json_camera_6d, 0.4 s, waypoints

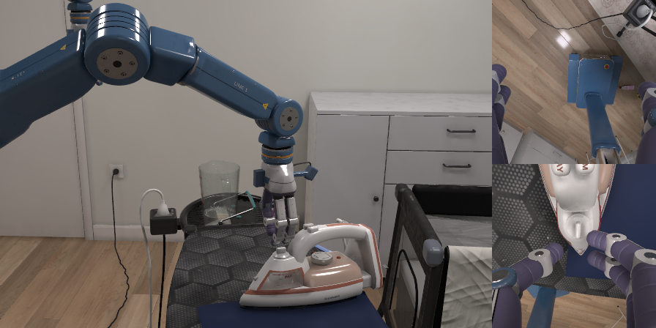R 58 134 1081, -1 96 30, 38 28 -88, 24, tips 0 -20 146, 12 21 147, -12 21 147. L -452 -245 1553, -1 96 30, 68 22 -70, 126, tips 0 75 145, 12 -74 147, -12 -74 147. Camera 1472, 1 -95 -30
{"right": {"position": [0.058, 0.134, 1.081], "rotation": [0.925, -0.107, 0.365, 0.381, 0.275, -0.883], "gripper": 0.024, "thumb": [0.000, -0.020, 0.146], "index": [0.012, 0.021, 0.147], "middle": [-0.012, 0.021, 0.147]}, "left": {"position": [-0.452, -0.245, 1.553], "rotation": [0.735, -0.194, 0.650, 0.678, 0.223, -0.700], "gripper": 0.126, "thumb": [0.000, 0.075, 0.145], "index": [0.012, -0.074, 0.147], "middle": [-0.012, -0.074, 0.147]}}

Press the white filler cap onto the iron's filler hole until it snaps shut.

{"right": {"position": [0.041, 0.091, 1.066], "rotation": [0.922, -0.109, 0.372, 0.387, 0.278, -0.879], "gripper": 0.021, "thumb": [0.000, -0.020, 0.146], "index": [0.012, 0.019, 0.147], "middle": [-0.012, 0.019, 0.147]}, "left": {"position": [-0.453, -0.246, 1.553], "rotation": [0.735, -0.197, 0.649, 0.678, 0.222, -0.701], "gripper": 0.126, "thumb": [0.000, 0.075, 0.145], "index": [0.012, -0.074, 0.147], "middle": [-0.012, -0.074, 0.147]}}
